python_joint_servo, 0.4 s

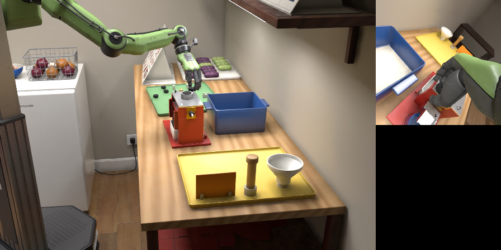R joints 28 43 61 -97 90, 448 -613 196, 0 0 -100, -39 -92 0, 37, tips 15 21 124, 23 72 126, 6 76 126, -10 40 66. Torso joints 913. Base. Camera -868 -1678 763, 70 59 -40, 64 -77 -1
arm.servo_j([0.487, 0.745, 1.063, -1.686, 1.570])
arm.gripper.move(0.037)
arm.move_thumb(0.015, 0.021, 0.124)
arm.move_index(0.023, 0.072, 0.126)
arm.move_middle(0.006, 0.076, 0.126)
arm.move_ring(-0.010, 0.040, 0.066)
torso.move(0.913)
base.move(0.000, 0.000, 0.000)

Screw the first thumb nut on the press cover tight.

arm.servo_j([0.449, 0.750, 1.120, -1.762, 1.562])
arm.gripper.move(0.034)
arm.move_middle(0.006, 0.069, 0.125)
base.move(0.000, 0.000, 0.001)
